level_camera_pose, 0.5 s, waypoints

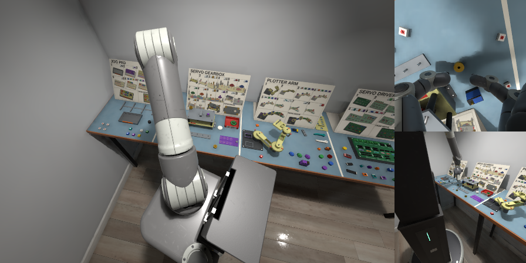R -142 818 638, -4 100 3, -78 -5 63, 34, tips 0 -30 158, 30 125 157, 0 27 160, -30 123 158. Base. Head -64 56. Camera 873, 0 83 56, 100 0 0
R464705409496600503422495563034t500500500i500500500m500500500r500500500 B500500500 E500500

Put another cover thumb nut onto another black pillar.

R464713410496600503422495562034i500501500r500502498
